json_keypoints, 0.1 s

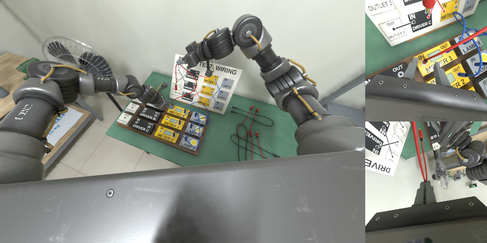R 634 -41 373, 48 64 -60, -80 60 0, 2. L 597 29 104, 25 -52 -82, -90 -43 0, 40. Base. Camera 119 -6 732, 48 -4 -87, -9 -100 0
{"right": {"points": [576.7, -117.8, 445.7, 643.2, -47.8, 373.5, 625.2, -34.4, 373.4]}, "left": {"points": [566.9, 91.7, 201.7, 569.3, 16.3, 103.6, 623.9, 42.0, 103.8]}, "base": [0.0, 0.0, 0.000]}

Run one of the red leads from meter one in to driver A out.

{"right": {"points": [576.5, -117.7, 445.6, 642.0, -47.0, 373.4, 626.0, -35.1, 373.3]}, "left": {"points": [565.3, 98.5, 245.3, 567.6, 23.5, 146.9, 622.1, 49.5, 147.0]}, "base": [0.2, 0.0, 0.000]}
